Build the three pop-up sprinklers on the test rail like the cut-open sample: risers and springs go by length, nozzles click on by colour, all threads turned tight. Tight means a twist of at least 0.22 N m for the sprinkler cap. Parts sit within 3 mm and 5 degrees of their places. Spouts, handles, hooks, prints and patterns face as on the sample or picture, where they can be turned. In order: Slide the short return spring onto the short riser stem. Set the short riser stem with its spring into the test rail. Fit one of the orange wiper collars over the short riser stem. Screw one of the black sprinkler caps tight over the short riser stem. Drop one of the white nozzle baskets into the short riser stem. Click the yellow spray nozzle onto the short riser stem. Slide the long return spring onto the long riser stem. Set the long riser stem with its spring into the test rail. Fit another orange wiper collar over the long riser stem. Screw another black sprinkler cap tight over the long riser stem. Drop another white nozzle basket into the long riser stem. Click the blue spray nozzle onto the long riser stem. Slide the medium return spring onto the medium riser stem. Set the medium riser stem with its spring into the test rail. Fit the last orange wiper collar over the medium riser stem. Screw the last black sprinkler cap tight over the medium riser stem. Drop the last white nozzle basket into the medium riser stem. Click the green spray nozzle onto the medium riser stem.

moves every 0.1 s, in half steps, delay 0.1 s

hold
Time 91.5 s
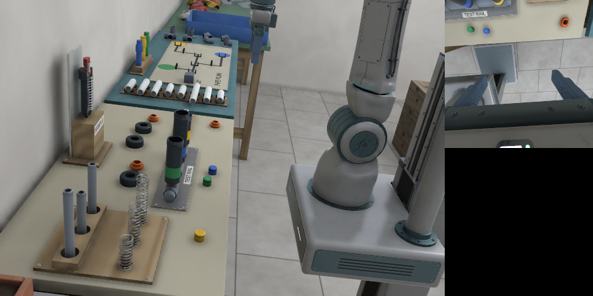C526 R531585571500600501501499600110e589510507

B503500500
B509500500
B512500500
hold
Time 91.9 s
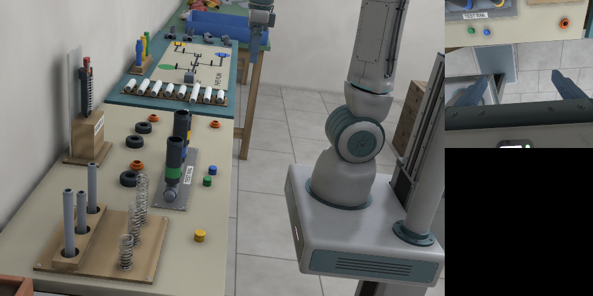C526 R528585571500600501501499600110e586510507

hold
hold
hold
hold
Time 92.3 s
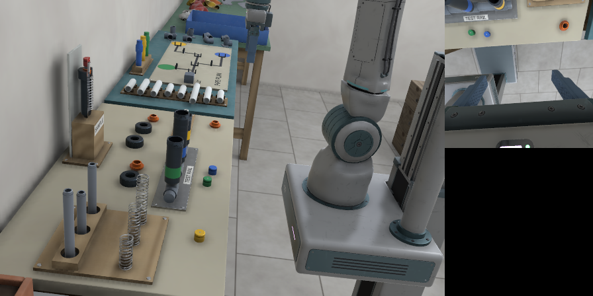C526 R528585571500600501501499600110e586510507

hold
hold
R490508475500500500460
R478516446498498499460
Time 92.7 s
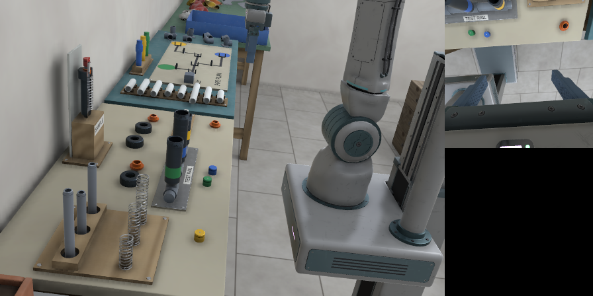C526 R527586569500600501501499600102e587510507

R469524423497492500460
R461532410499486502469
R458534405500480500500
R460532403500478500500
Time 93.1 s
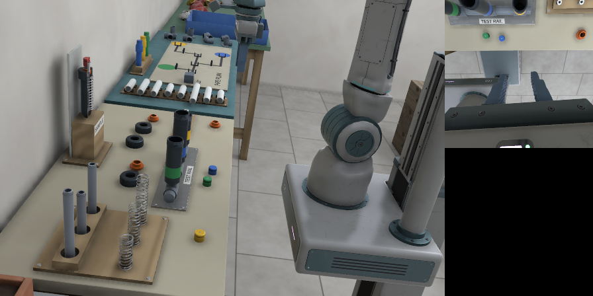C526 R519592551500600500491500600040e592510507

R460532403500476500500
R461534405500476500500
R460534403498478499500
R460534403497478500500
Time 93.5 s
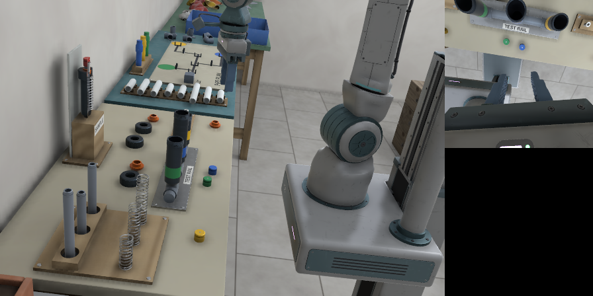C526 R511599530501600501474500597040e589510506

R460534406499476502500
R460534406499476502500
R460534403500478500500
R460534403500478500500
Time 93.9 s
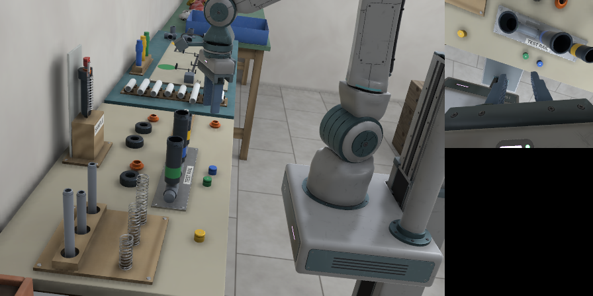C526 R502607509500600500458500591040e581510502

R460532406499476502500
R460532406499476502500
R460532406500478500500
R458534405500478500500
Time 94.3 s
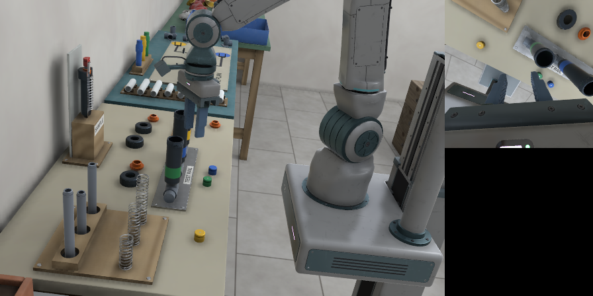C526 R494614488500600501443500582040e570511495

R458534405499476502500
R460534406499476502500
R460534406500478500500e445524447
R458534405500478500500
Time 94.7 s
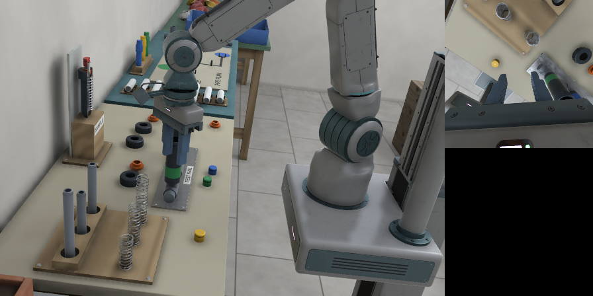C526 R486621467500600501429500571040e557516484

R460534403499476502500
R460534406497476500500
R458536408499478502500
R459540411500478500500
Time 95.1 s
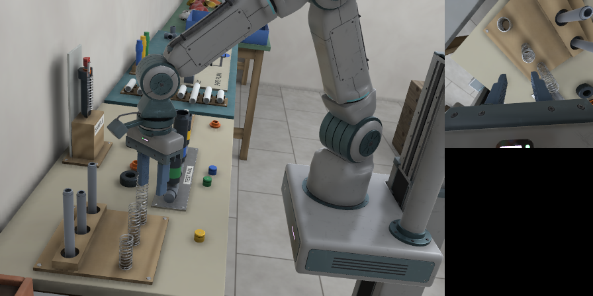C526 R477629446500600500418500557040e546523473

R467544423500484500500
R475546441499492502500
R485540463
R492532482
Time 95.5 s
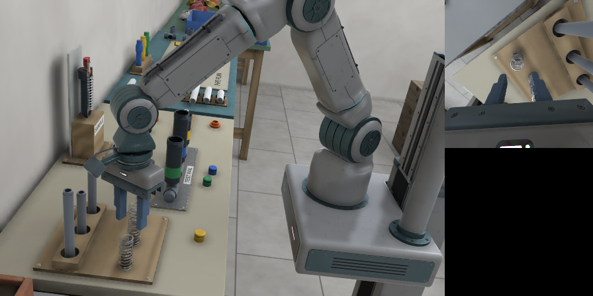C526 R472638433500600500414500551040e537531465

R497518495
hold
hold
hold
hold
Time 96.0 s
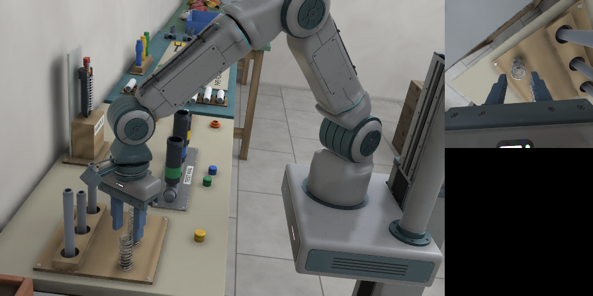C526 R471640432500600500414500551040e536532464

R498516496
R495530490
R495536493
R498532499
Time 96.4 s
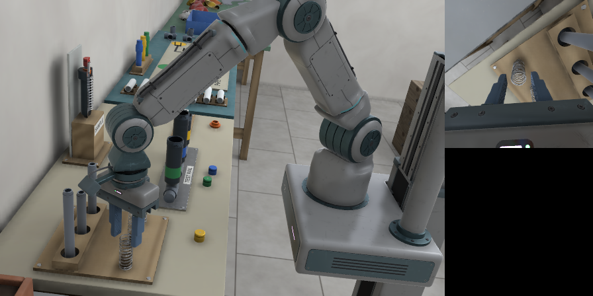C526 R470646430500600500414500551040e534535462

R502520501
hold
hold
R500498500500500500480
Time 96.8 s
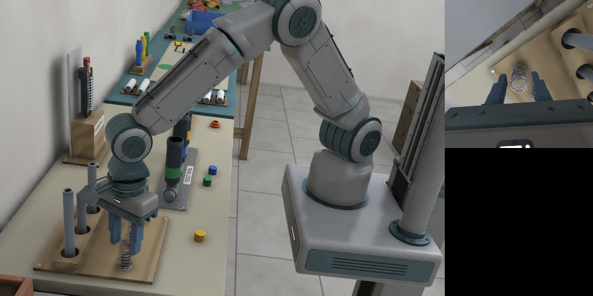C526 R471648431500600500414500551040e533536462

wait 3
R500500500500500500494
hold
hold
R500474500500496500500e513490501
R499446502500492500500
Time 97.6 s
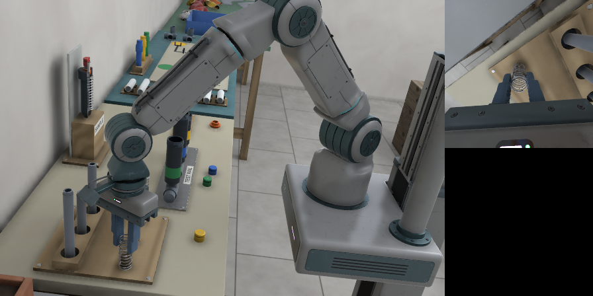C526 R471648431500600500414500551025e534535462

R497426503500486500500
R491422508500482500500
R473424519500480500500
R454428534500478500500
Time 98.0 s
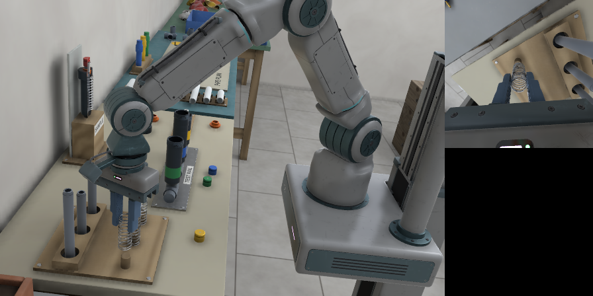C526 R469632432499600500409499541025e538530467

R436436545500476497500
R428442552498474499500
R428450552500474500500
R435454550500478500500
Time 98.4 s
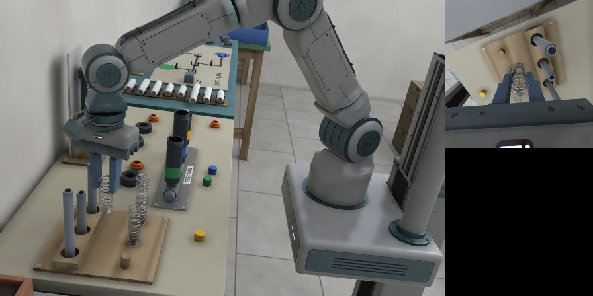C526 R455618441500600500403500523025e531532473

R445464542500482500500
R455478533499486502500
R474498517
R492514506
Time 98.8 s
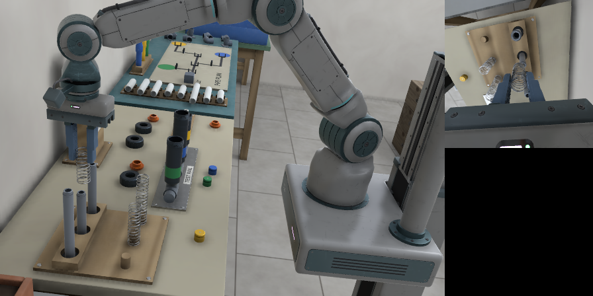C526 R444612450500600500401500511025e526536476

R499514502
hold
hold
hold
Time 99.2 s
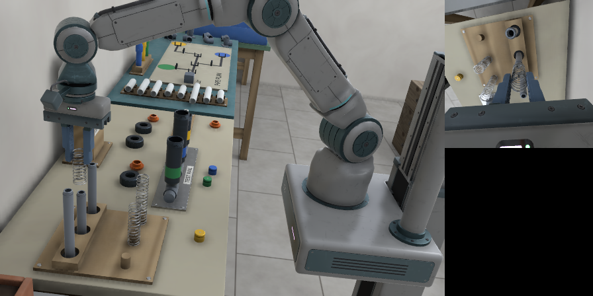C526 R444614450500600500401500511025e525536476

R502512504
R502526507
R502532507
R502532501
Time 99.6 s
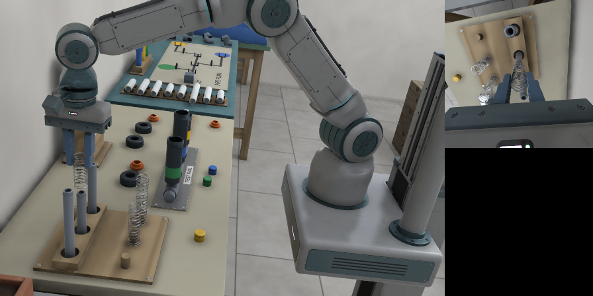C526 R444618451500600500401500511025e525537477

R503542500e494510489
R502554501
R500566500
R500572503
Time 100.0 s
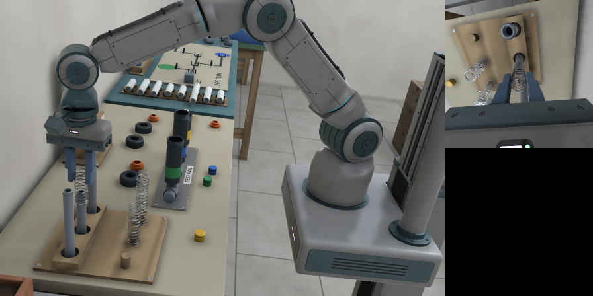C526 R444630451500600500401500511025e522540475

R502572501
R502566501
R500550500
R500532500
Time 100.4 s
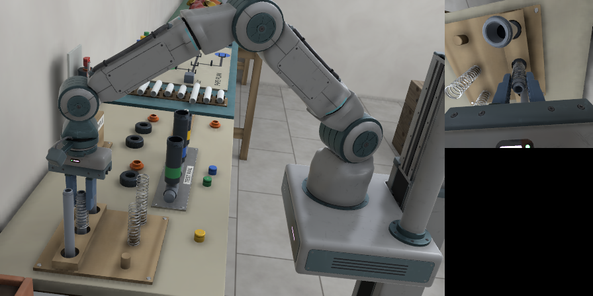C526 R444644451500600500401500511025e518544474

R500516500
R502504501
hold
hold
R500500500502500501510
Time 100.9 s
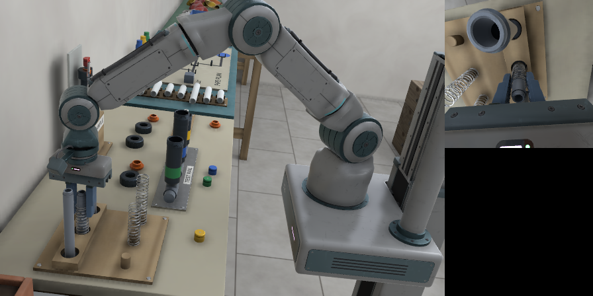C526 R444646451500600500401500511025e518545473

R500500500502500501509
hold
hold
R500496500
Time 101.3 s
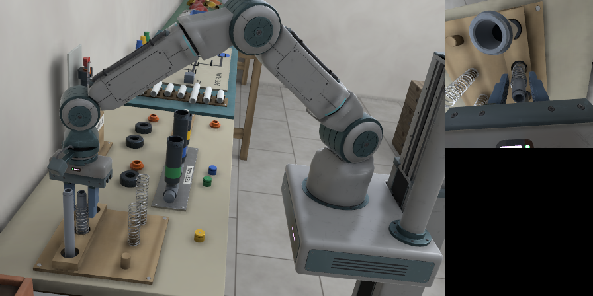C526 R444646451499600500401499511034e518545473

R500484500
R500470500
R500466500
R502472501
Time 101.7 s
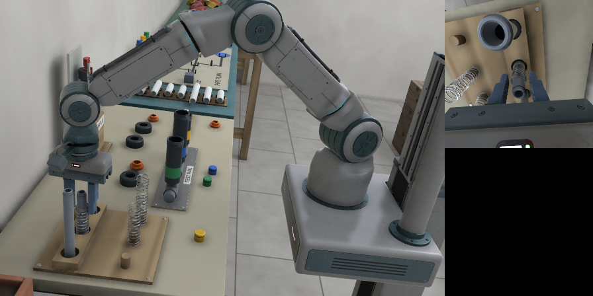C526 R444641451499600500401499511034e520543474

R500486500
hold
R500500500
R502500501500500497478
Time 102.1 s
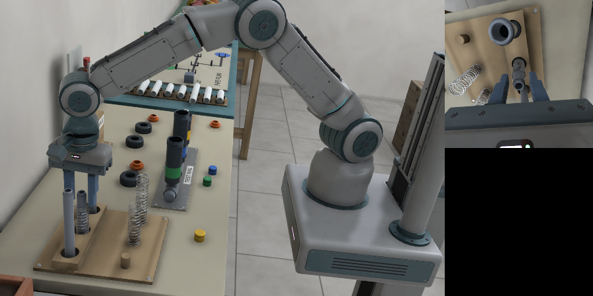C526 R444639451499600500401499511034e520542474

hold
R500500500500500500500
hold
hold
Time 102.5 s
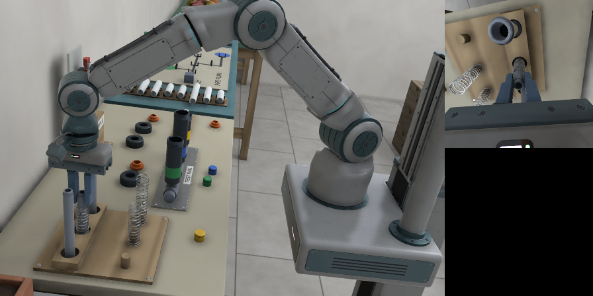C526 R444639451500600500401500511018e520542474

hold
R499470502
R499438502500502500500
R500408500500512500500
R500396500500524500500
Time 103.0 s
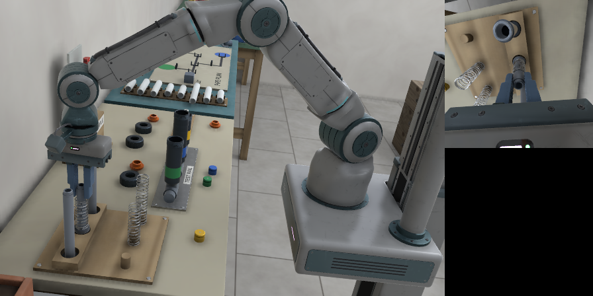C526 R444630451500600500401500513018e523539475

R502396507500530500500
R507404517500530500500
R512416529500530500500
R517426541500530500500e530470511
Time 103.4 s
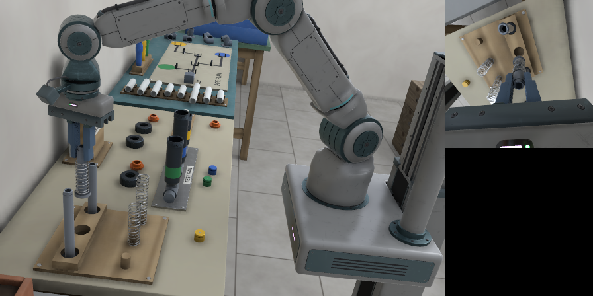C526 R445608453500600500406500534018e529533477

R525434559500530500500
R530442572500532500500
R537454585501534498500
R540466594501534498500
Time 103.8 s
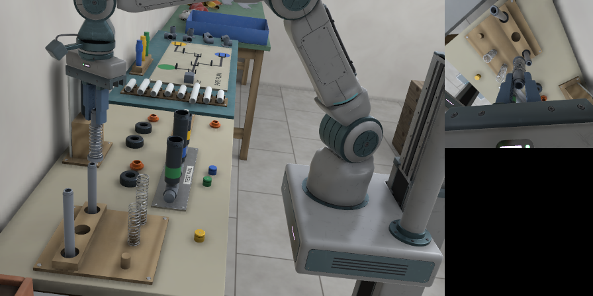C526 R451595467499600500417499555018e538525483

R542476601500536500500
R544482605500536500500
R547490605501536498500
R547494605501538498500
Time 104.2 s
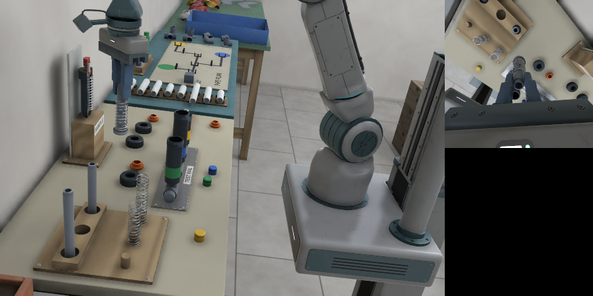C526 R460590489499600500434500575018e548518491

R544496605500538500500
R544496605500536500500
R545496606500536500500
R547494605500536500500
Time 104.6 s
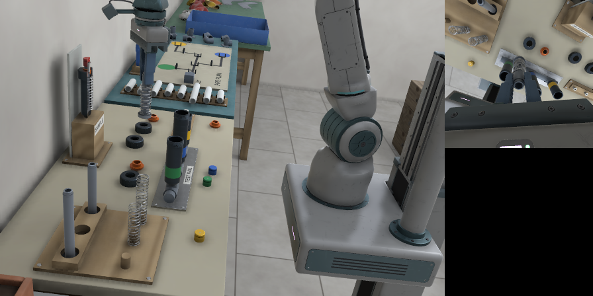C526 R469589512500600500457500590018e555515497

R545494603501536498500
R544496605501536498500
R544498605500538500500
R544500605500538500500
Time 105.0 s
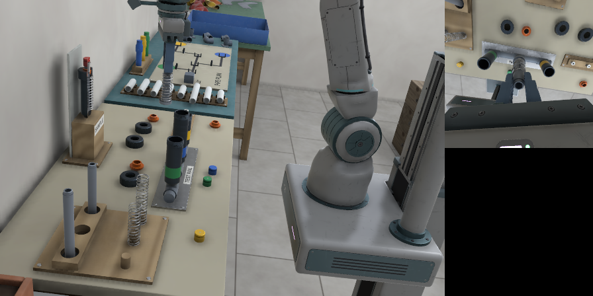C526 R478589535500600500483500599018e558514502

R542508598500534500500
R537520588501530498500
R527538563501522498500e482508508
R517552536500512500500e479508503
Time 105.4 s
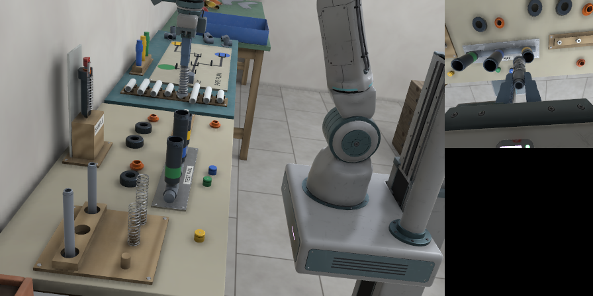C526 R486591555500600500508500600018e556515506

R507550514
R503538505
R500522500
hold
